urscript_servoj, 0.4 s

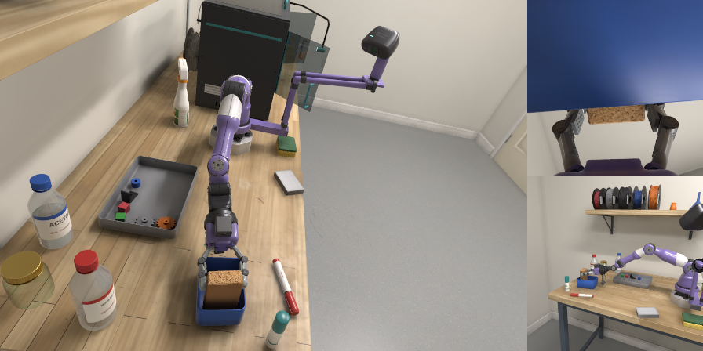R joints -1 65 64 -14 -24 -8, 623 67 93, 94 23 -25, -23 97 1, 61. Camera 969 62 619, -80 7 -60, -6 98 19
servoj([-0.0173, 1.1355, 1.1191, -0.2360, -0.4141, -0.1400])
rq_move(65)

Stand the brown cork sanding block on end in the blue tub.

rq_move(4)
